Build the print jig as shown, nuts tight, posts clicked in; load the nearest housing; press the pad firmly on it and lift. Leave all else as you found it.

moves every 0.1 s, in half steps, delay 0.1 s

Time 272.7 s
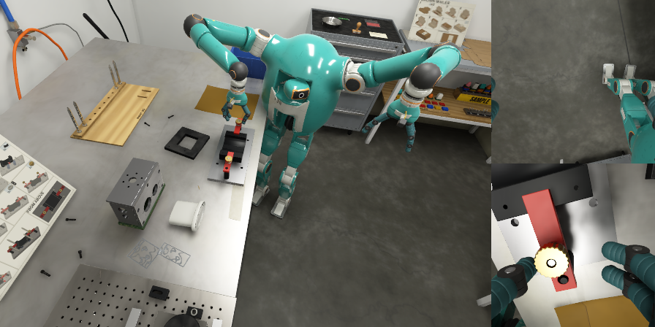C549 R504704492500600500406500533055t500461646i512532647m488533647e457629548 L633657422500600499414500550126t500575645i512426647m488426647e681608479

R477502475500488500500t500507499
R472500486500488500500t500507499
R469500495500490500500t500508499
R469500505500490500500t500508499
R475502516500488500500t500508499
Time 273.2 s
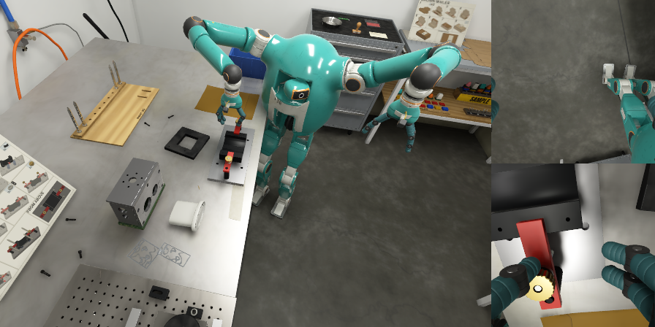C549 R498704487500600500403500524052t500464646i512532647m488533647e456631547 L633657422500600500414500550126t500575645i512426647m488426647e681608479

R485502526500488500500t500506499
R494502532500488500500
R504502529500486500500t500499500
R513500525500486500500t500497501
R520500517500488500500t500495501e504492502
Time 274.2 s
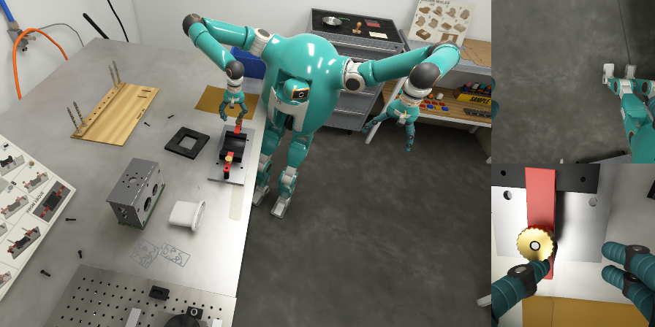C549 R502704495500600500400500501047t500469645i512532647m488533647e455631552 L633657422500600499414501550126t500575645i512426647m488426647e681608479

R506498458498490501500t500495501
R496500461500490500500t500499500
R487500469500490500500t500502499
R481500477500490500500t500504499
R477500485500490500500t500505499
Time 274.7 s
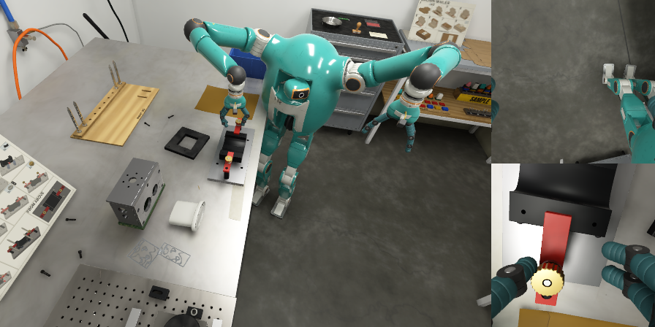C549 R502704485500600500400500491056t500459646i512532647m488533647e458632544 L633657422500600500414500550126t500575645i512426647m488426647e681608479

R472502496500490500500t500507499
R470502507500488500500t500507499
R474502519500488500500t500508499
R483502530501486502500
R493502538501486502500t500502500
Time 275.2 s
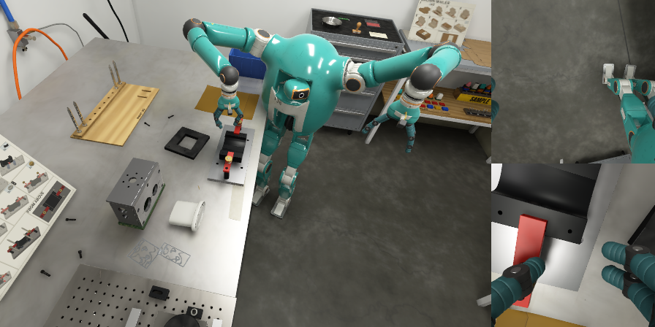C549 R495704485500600499402500482047t500469645i512532647m488533647e456633547 L633657421500600500414500550126t500575645i512426647m488426647e681608479

R504500532500486500500
R515502527502488499500t500496501e497492512
R523502518500488500500t500495501
R529500509500488500500t500493502
R533500498500488500500t500491502
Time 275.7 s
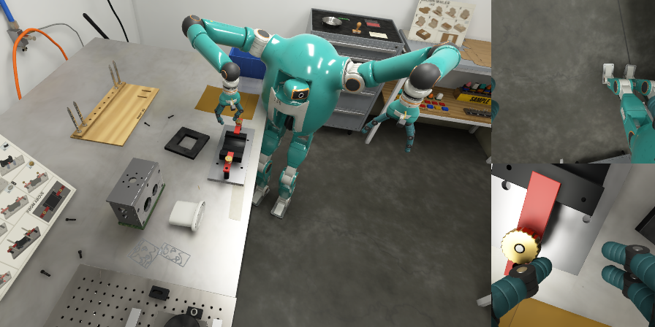C549 R497704492500600499404500470043t500473644i512532647m488533647e455632552 L633657422500600500414500550126t500575645i512426647m488426647e681608479

R534500485500488500500t500490502
R531498472500490500500t500490501
R522498462498490501500
R510500463500490500500
R500500466499490498500t500502500
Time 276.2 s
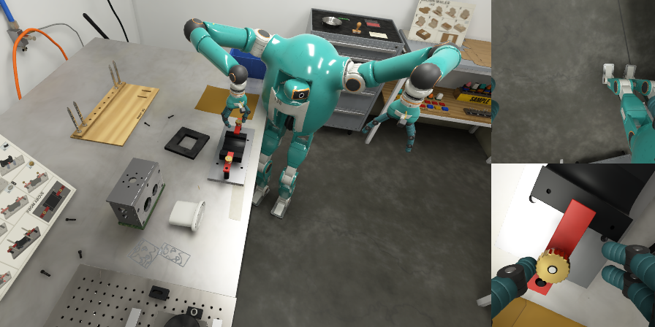C549 R504704487500600500409500459056t500460646i512532647m488533647e457632544 L633657422500600500414500550126t500575645i512426647m488426647e681608479

R490500473499490498500t500504500
R482500479500490500500t500505500
R475502486500490503500t500507500
R470502497498488501500t500508499
R470502510500488500500t500509499
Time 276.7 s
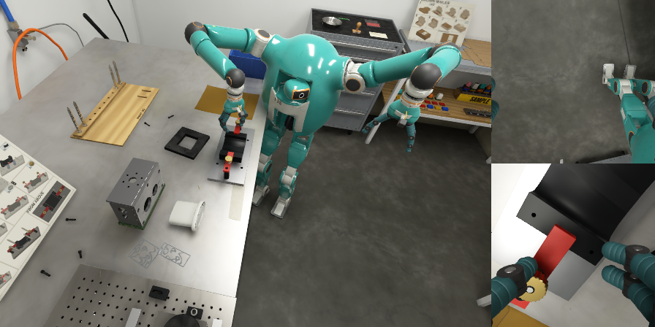C549 R501704480500600499413499451055t500461646i512532647m488533647e459634541 L633657422500600500414500550126t500575645i512426647m488426647e681608479

R472502523501486502500
R481502531501486502500
R494502532500486500500
R506502528502488499500t500497500e494492519
R515500524502488499500t500495501
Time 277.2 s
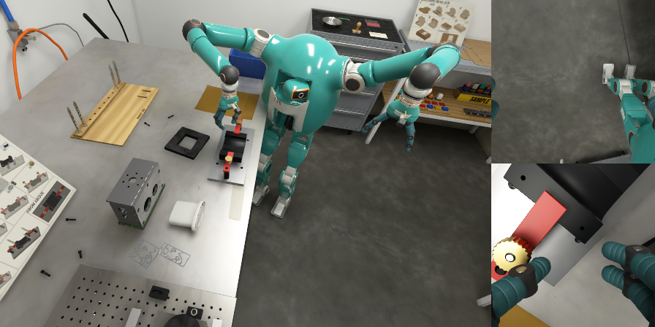C549 R496704486500600499419499442044t500472645i512532647m488533647e456634547 L633657422500600500414500550126t500575645i512426647m488426647e681608479

R523500518500488500500t500492501
R533500511500488500500t500491501
R540500500500490500500t500489502
R541500488t500487502
R540500480t500485502
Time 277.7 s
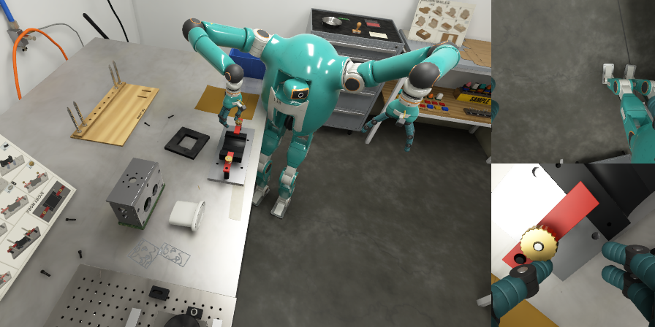C549 R500705490499600501425500434043t500473644i512532647m488533647e456633547 L632657422500600499414501550126t500575645i512426647m488426647e681608479

Rt500490501
Rt500498500
Rt500504500
Rt500506500
Rt500507499
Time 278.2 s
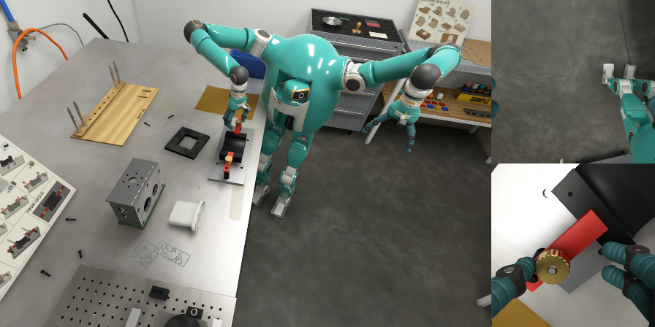C549 R505705487500600499425500434056t500460646i512532647m488533647e458633543 L633657422500600500414500550126t500575645i512426647m488426647e682608479

Rt500500499i500497500m500497500
R505500504500502500500i500495500m500495500
R508500511500504500500i500495500m500495500
R512500513500506500500i500495500m500495500
R512500513500506500500i500495500m500495500
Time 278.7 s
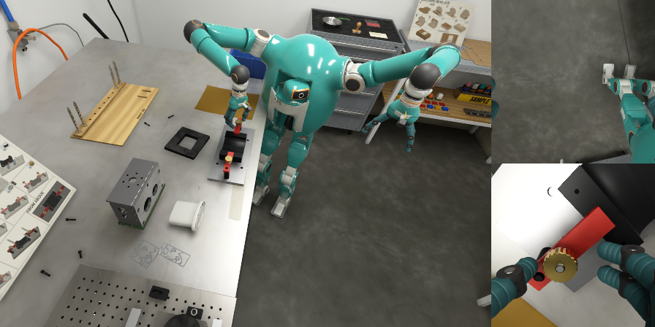C549 R506705489500600499423499436051t500460645i512528647m488529647e457633543 L633657422500600500414500550126t500575645i512426647m488426647e681608479

R509500508500506500500i500495500m500495500
R504500502500506500500i500495500m500495500
R501500502500504500500i500495500m500495500
R501500502500504500500i500495500m500495500
R500500500500506500500i500495500m500495500
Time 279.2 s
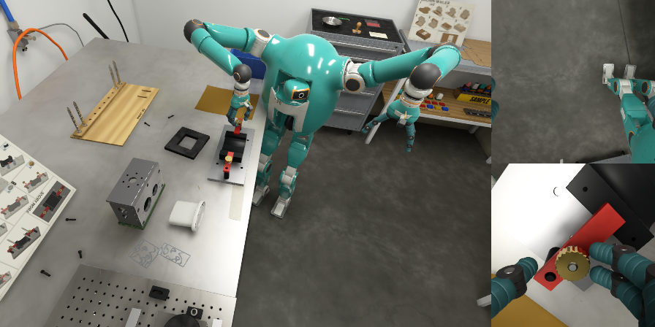C549 R508705490500600499420499440044t500460645i512521647m488521647e458633543 L633657422500600500414500550126t500575645i512426647m488426647e681608479

R500500500502508499500i500495500m500495500
R500500500502530499500i500495500m500495500
R500500500500556500500i500500499m500498500
R500500500500568500500t500508499i500494498m500495498e504488499
R501500502500570500500t500520496i500486494m500487494
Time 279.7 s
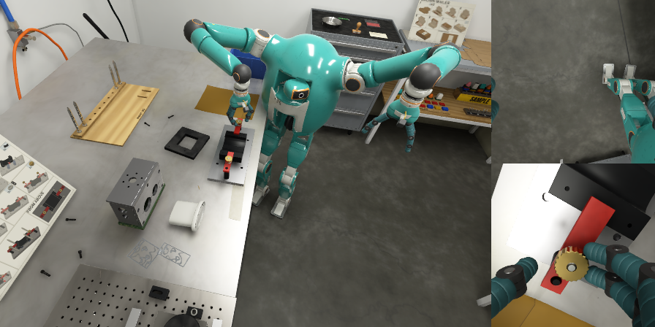C549 R508705490500600500406500467040t500461645i512517647m488517647e458632543 L633657422500600500414500550126t500575645i512426647m488426647e681608479

R503500500500570500500t500531491i500478490m500478490
R504500502500570500500t500528490i500477489m500476489
R505498504500570500500t500525490i500475489m500472488
R505498504500570500500e504488502
R507498502500570497500i500477490m500472487
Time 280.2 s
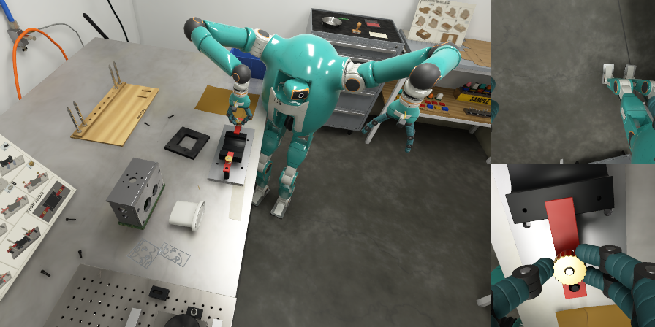C549 R507705490499600499405500532018t500476643i512510645m488514646e458630543 L633657422500600500414500550126t500575645i512426647m488426647e681608479

R507500502500570497500m500472486
R508500501499572498500m500471486
R508500501500570500500
R512498503500560497500t500526489m500467484e505490496
R514498502500548497500e503490498
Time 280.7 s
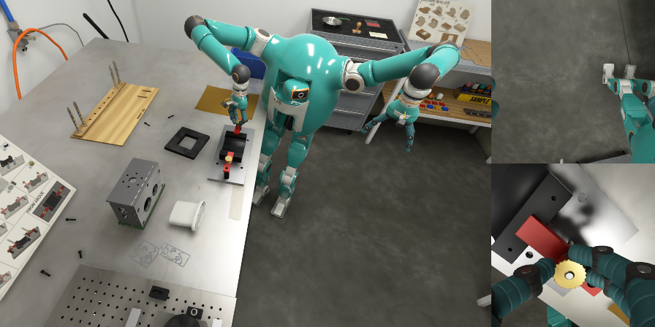C549 R506705490499600500443500582016t500477643i512504644m488516647e459628544 L632657422500600500414501550126t500575645i512426647m488426647e681608479

R514498502499540498500i500484492m500464482e503494498
R517498503499538498500i500486492m500466484e503494498
R514500502499540498500i500495498e503494498
R513500501499540498500t500525488i500495498m500463482
R513500501499538498500
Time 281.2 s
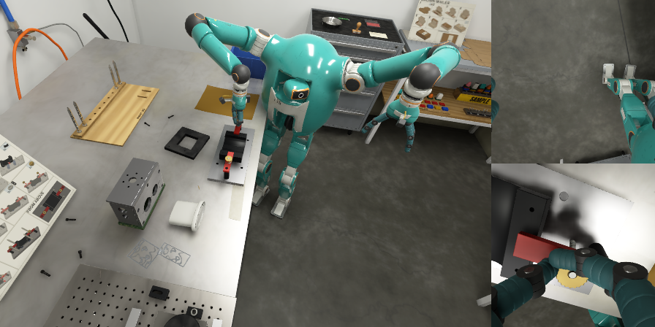C549 R506705490499600500480500598006t500480642i512489637m488518649e460626544 L633657422500600500414500550126t500575645i512426647m488426647e681608479

R510500500499538498500i500496499m500461481
R510500500499540498500
R509500498499538498500
R507500500499524498500t500526488m500459479
hold
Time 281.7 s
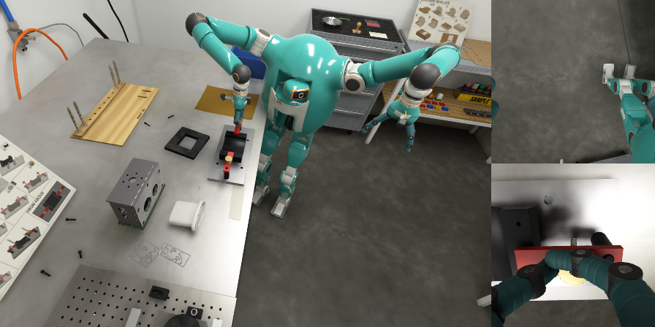C549 R507705490500600500514500599005t500480642i512486637m488518649e460626543 L633657422500600500414500550126t500575645i512426647m488426647e681608479

hold
Rt500521491i500499500m500466485
Rt500508497i500499500m500486496
Rt500499500i500501500m500501500
Rt500498500i500502500m500502500
Rt500497500i500504500m500503499
Rt500497500i500505501m500503499
R506498501500500500500t500487502i500523506m500513498
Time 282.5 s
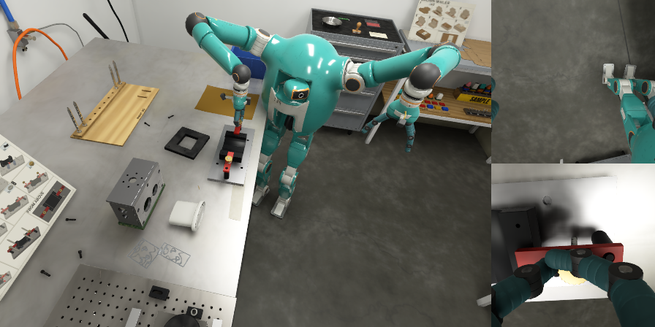C549 R507705490500600500516500599009t500478643i512487636m488521650e460626543 L633657422500600500414500550126t500575645i512426647m488426647e681608479

Rt500483502i500544509m500515497
Rt500487502i500558509m500510498
Rt500495501i500560508m500503499
Rt500502500i500560506
Rt500504500i500559505
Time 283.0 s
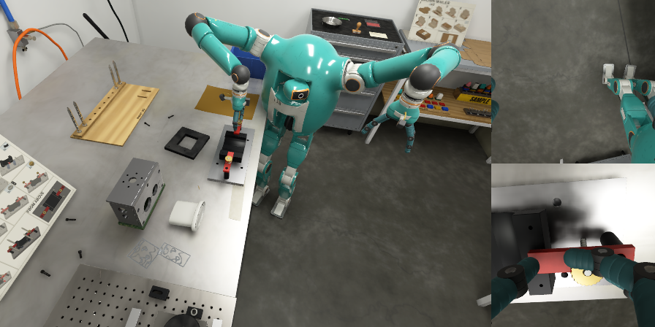C549 R506704487499600498517502599040t500462645i512503636m488535647e460626543 L632657421500600500414500550126t500575645i512426647m488426647e681608479

R516502525503498498500i500559505m500497499
R516502525503488498500i500560505m500496499
R506500505498480501500i500512502
R499480496500486500500i500481504
R497460492502494499500i500474504m500500501
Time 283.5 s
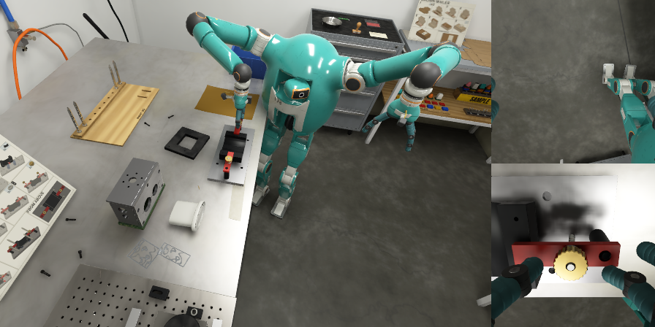C549 R508704491500600499509501600064t500465645i512560643m488533646e460626544 L633657423500600499414500550126t500575645i512426647m488426647e681608479

R494452472500488500500i500481501
R493458443500480500500i500490500e520486473
R490476416500472500500
R485494399500466500500m500500499
R482502394500464500500
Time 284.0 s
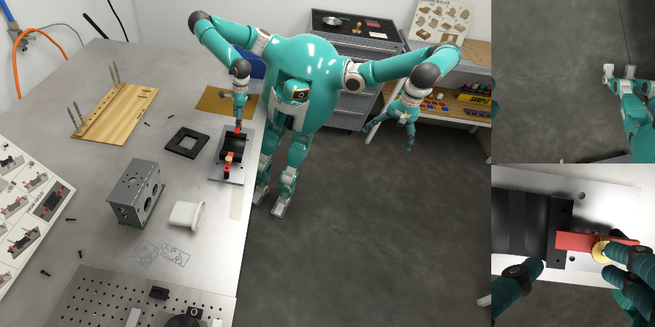C549 R506694479500600499493501600051t500465645i512534646m488533647e464623539 L633657422500600499414500550126t500575645i512426647m488426647e681608479

R482500394498464501500
R486500396498464501500
R486500396498462501500
R483500396498464501500
R484504400498466501500
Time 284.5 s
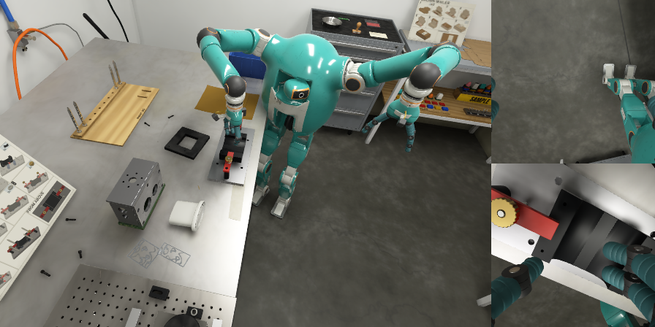C549 R501694450500600500459500591051t500465645i512533646m488533646e475631519 L633657422500600499414500550126t500575645i512426647m488426647e681608479

R489520424498474501500
R494536455497484502500
R495544479
R498542494498498501500
R499528498
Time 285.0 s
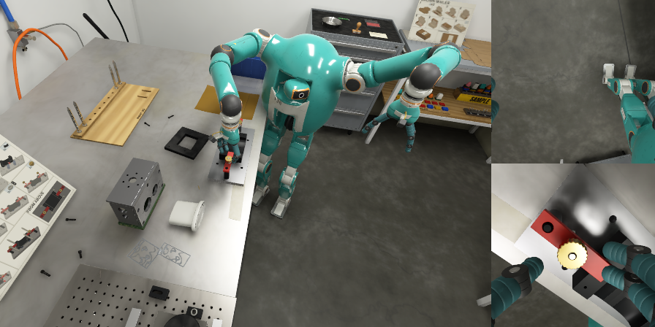C549 R498701433500600500442500581051t500465645i512533646m488533646e488640507 L633657422500600500414500550126t500575645i512426647m488426647e681608479

hold
hold
R500500500497502500500t500502500i500498500m500498500
R500500500499504498500t500505500i500495500m500496500
R500500500500506500500m500496500
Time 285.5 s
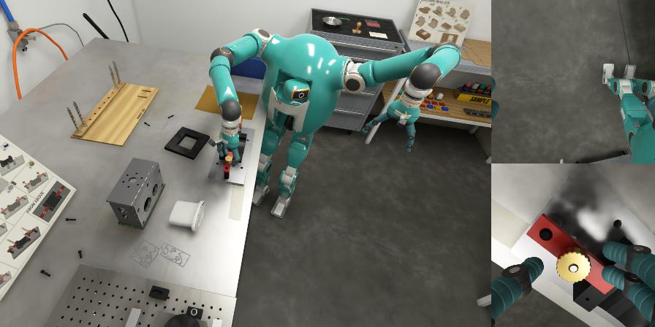C549 R498705433500600499442500581050t500466645i512533646m488533646e488642507 L633657422500600500414500550126t500575645i512426647m488426647e681608479

R500500500500506500500t500505500i500495500m500495500
R500500500500506500500t500505500i500495500m500496500
R500500500500506500500t500505500i500495500m500496500
R501502502500504500500t500504500i500495500m500496500
R500500500500504500500t500504500i500495500m500496500
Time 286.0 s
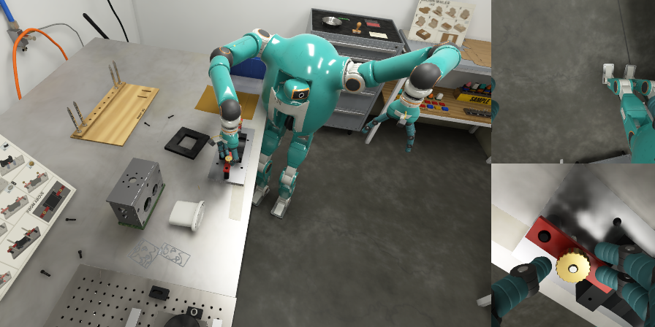C549 R498705433500600499447501585036t500473645i512526646m488527646e488642507 L633657422500600500414500550126t500575645i512426647m488426647e681608479

R500500500500506500500t500504500i500495500m500496500
R500500500500510500500t500504500i500495500m500496500
R500500500500532500500t500502500i500495500m500496500
R500500500500558500500t500499500i500495500m500496500
R500500500500568500500i500501500m500496500
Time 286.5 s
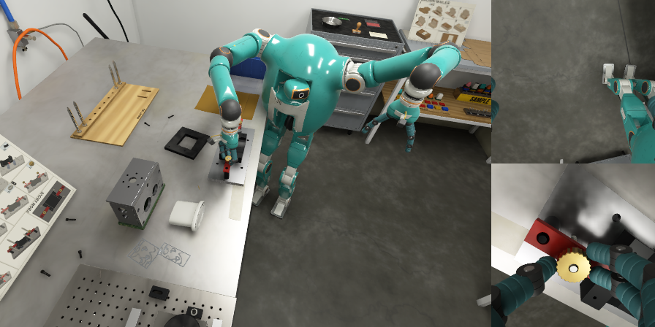C549 R498705433500600499458501591025t500478646i512519647m488521646e488642507 L633657422500600500414500550126t500575645i512426647m488426647e681608479

R500500500500570500500i500501500m500496500
R500500500500570500500t500501500i500499500m500501500e504490499
R500500500500570500500t500513496i500489497m500492497
R500500497500570500500t500520492i500484494m500486494
R502500499500570497500t500516494i500486495m500487496
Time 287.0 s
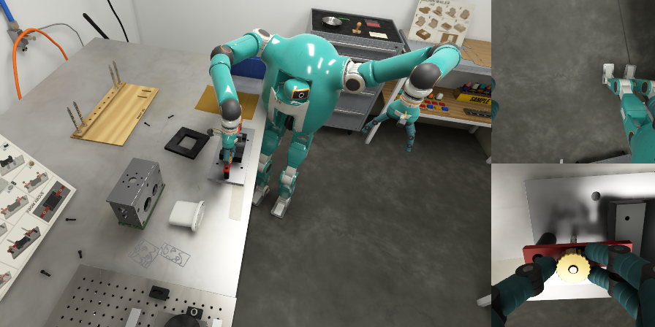C549 R498705433499600499522501597023t500478645i512517647m488519646e488640507 L633657422500600500414500550126t500575645i512426647m488426647e681608479

R500500500499570498500t500518493i500484494m500485495
R500498500500570500500t500521491i500482493m500483494
R502500499500570500500t500524489i500480491m500480492
R502500499500570500500t500527487i500477490m500478491
R500498497500558500500t500530484i500475488m500476489
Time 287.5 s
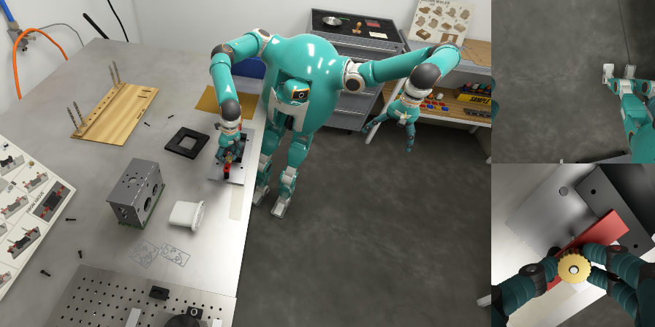C549 R498705433499600499578501563019t500480645i512516646m488518646e489639507 L633657422500600500414500550126t500575645i512426647m488426647e681608479

R500498497500546500500
R500498497499542498500
R500498497499540498500
R500498497500540500500
R500498497500540500500
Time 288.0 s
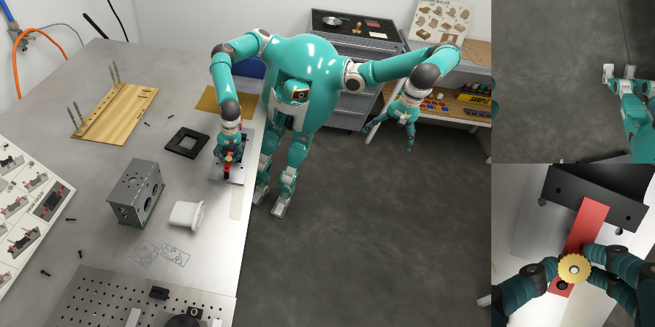C549 R498705433500600499597500522019t500481644i512516646m488517646e489638507 L633657422500600499414500550126t500575645i512426647m488426647e681608479

R500498497498540501500
R500498497498540501500
R500498497500540500500
R500498497500538500500
R500498497500526500500
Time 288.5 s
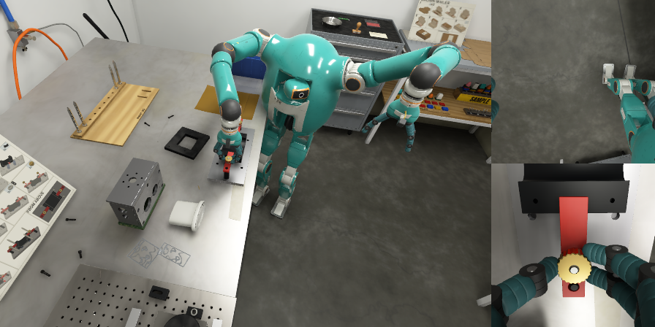C549 R498705433500600499599500486019t500481644i512516646m488517646e490637507 L633657422500600499414500550126t500575645i512426647m488426647e681608479

hold
hold
R499498498500518500500
R499498498500534500500
R500498497498540501500
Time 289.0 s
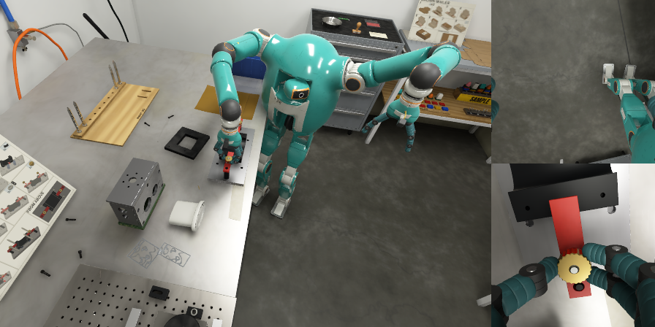C549 R498705433500600500596500471019t500481644i512515646m488518646e490637507 L633657422500600500414500550126t500575645i512426647m488426647e681608479

R500498497498542501500
R498498497499542498500
R498498497499542498500
R495498494498542501500t500529485i500479490
R495498494498542501500e509490498
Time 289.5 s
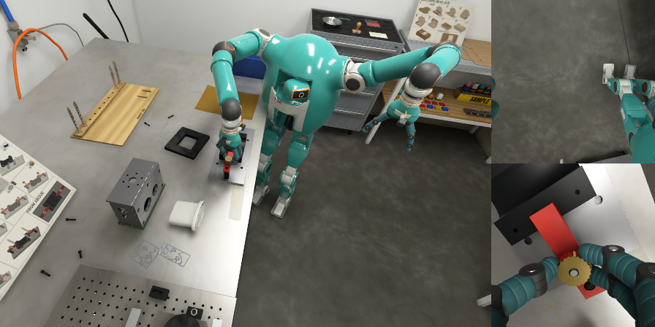C549 R499705434500600499579499438018t500481644i512512645m488519646e490636507 L633657422500600499414500550126t500575645i512426647m488426647e681608479

R492498493500542500500i500482491m500473488e509490498
R492498493500540500500
R491498492498526501500i500485493
Ri500488494
hold
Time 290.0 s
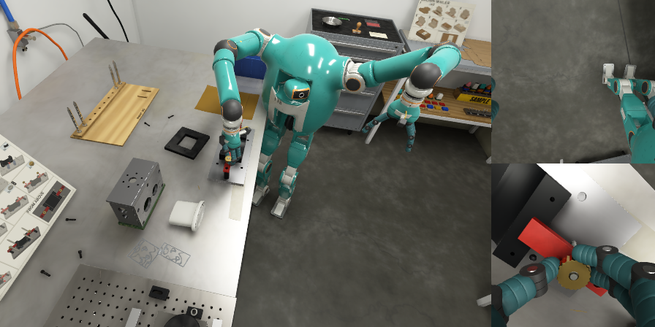C549 R500705434500600500555500416015t500481644i512507644m488519646e491634507 L633657422500600499414500550126t500575645i512426647m488426647e681608479

hold
Rt500522490i500492496m500478492
Rt500508497i500497499m500492498
Rt500499500i500501500m500501500
Rt500498500i500502500m500502500
Rt500498500i500503500m500503500
Rt500497500i500504500m500504500
Rt500487500i500522501m500512500
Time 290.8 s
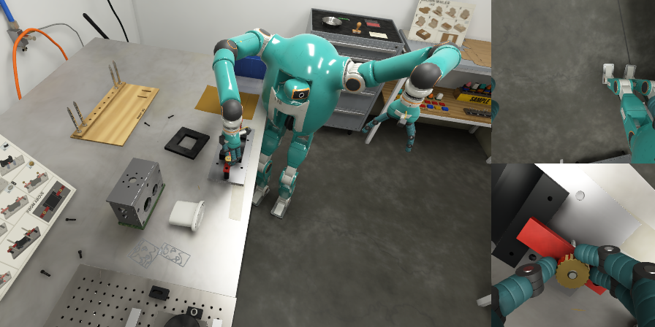C549 R500705433500600500554499416021t500477645i512510645m488521646e491634506 L633657422500600499414500550126t500575645i512426647m488426647e681608479

Rt500481500i500530501m500513500
Rt500486500i500531499
Rt500496500i500512500
R501496502i500501501
R501484502t500502501i500495501
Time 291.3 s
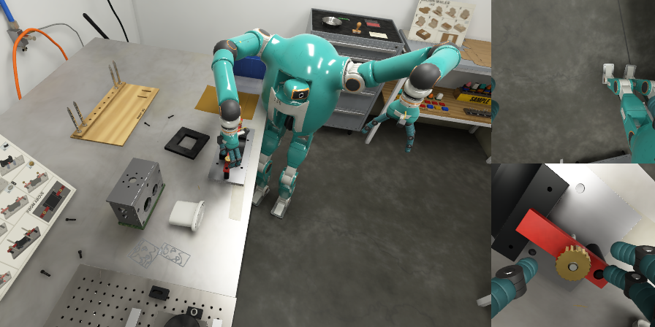C549 R498705433500600499554499416060t500461645i512541645m488535647e491634506 L633657422500600500414500550126t500575645i512426647m488426647e681608479

R500472500m500501500
R500466500
R498470501
R498480501
hold
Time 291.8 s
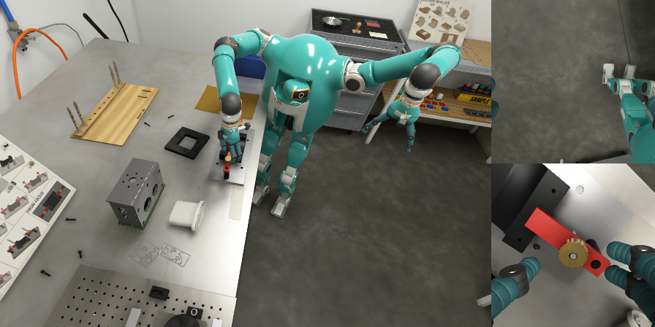C549 R498698433500600499554499416056t500463646i512537646m488536646e492631507 L633657422500600500414500550126t500575645i512426647m488426647e681608479

hold
hold
R479498518505492504500t500509500i500492500m500492500
R456494538510484507500t500512500i500488500m500488500
R436492555514476512500t500512500i500488500m500488500
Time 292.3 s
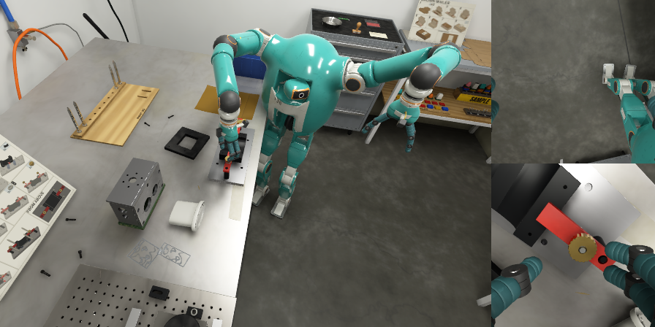C549 R495697436498600502557503418049t500467646i512533646m488532647e491630508 L633657422500600500414500550126t500575645i512426647m488426647e681608479

R423492564517472513500t500504499i500498500m500498500
R419492569518470514500t500515495i500490497m500490497
R418490570519468516500t500502500i500498500m500499500
R419490569519468516500t500512497i500490498m500490498
R418492570521470515500t500496502i500500501m500500501
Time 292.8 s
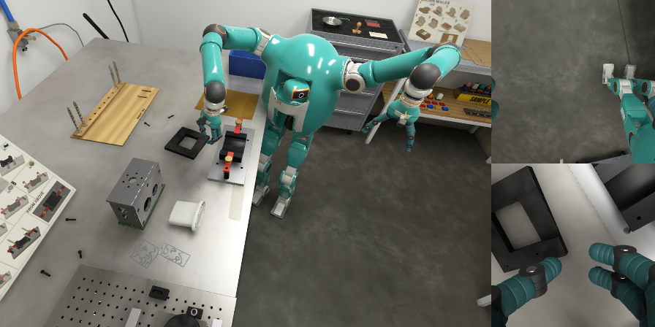C549 R474695454483597515576523439024t500481644i512522645m488521646e480625518 L633657422500600500414500550126t500575645i512426647m488426647e681608479

R418494570521470512500t500506498i500496499m500495499
R418494570523472511500t500494502i500502501m500503501
R419494569524472509500i500502501
R419494569527472510500t500495502
R419496569527474510500m500501501
